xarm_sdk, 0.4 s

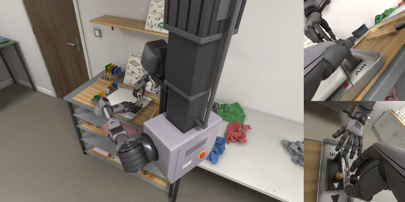R 665 -215 121, 0 1 -100, 17 99 1, 29, tips 15 25 124, 22 69 126, 5 68 125, -11 40 66, -27 37 60. L 628 -57 27, 1 -45 -90, 1 90 -45, 30, tips 56 -104 74, 30 -143 97, 5 -153 102, -20 -145 98, -44 -122 85. Base. Camera -368 444 1019, 63 -48 -61, -59 -81 2
right.set_servo_cartesian([664.8, -215.0, 120.7, 179.5, -0.1, 170.1])
right.set_gripper_position(257)
right.move_thumb(15.0, 24.6, 124.3)
right.move_index(22.4, 68.9, 125.7)
right.move_middle(5.0, 68.5, 125.4)
right.move_ring(-11.3, 40.1, 65.6)
right.move_little(-27.0, 37.4, 59.5)
left.set_servo_cartesian([628.3, -57.0, 26.6, -153.5, 0.6, 179.8])
left.set_gripper_position(261)
left.move_thumb(55.7, -103.6, 74.2)
left.move_index(30.3, -142.8, 97.0)
left.move_middle(5.0, -153.5, 101.7)
left.move_ring(-20.1, -144.6, 97.8)
left.move_little(-44.2, -121.5, 85.2)
base.move(0.0, 0.0, 0.0)

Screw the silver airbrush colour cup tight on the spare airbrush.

right.set_servo_cartesian([664.0, -215.1, 118.9, 180.0, -0.1, 170.0])
right.set_gripper_position(148)
right.move_thumb(15.0, 29.6, 124.3)
right.move_index(21.2, 60.4, 125.7)
right.move_middle(5.0, 61.6, 125.4)
right.move_ring(-11.5, 40.6, 65.5)
right.move_little(-27.5, 38.2, 59.0)
left.set_servo_cartesian([625.2, -54.6, 16.9, -156.1, -0.1, 179.9])
left.set_gripper_position(129)
left.move_thumb(55.5, -103.7, 74.2)
left.move_index(30.6, -142.8, 97.0)
left.move_middle(5.0, -129.1, 121.2)
left.move_ring(-19.7, -144.2, 97.1)
left.move_little(-43.9, -121.4, 85.3)
base.move(0.1, 0.1, 0.0)
